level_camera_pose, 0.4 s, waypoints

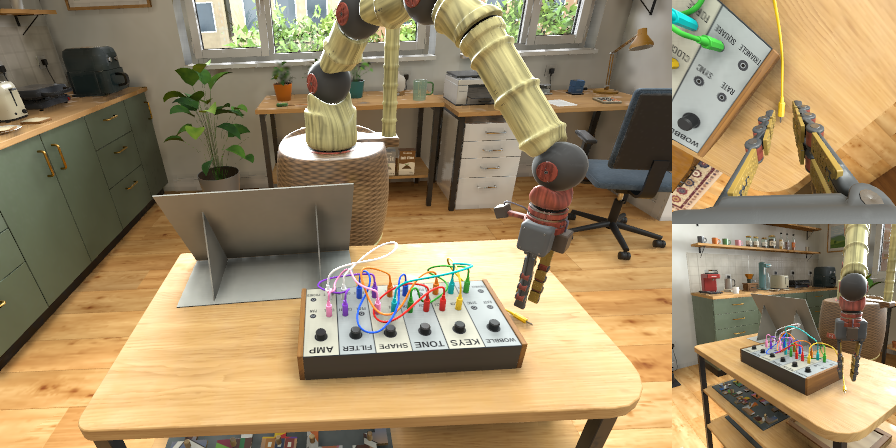R 369 513 616, 0 100 1, 72 0 70, 26. Base. Camera 576, -2 48 88, 100 4 0
R592628404500600501572500570026 B500500500

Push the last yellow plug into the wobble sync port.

R590639405500600501579500561026
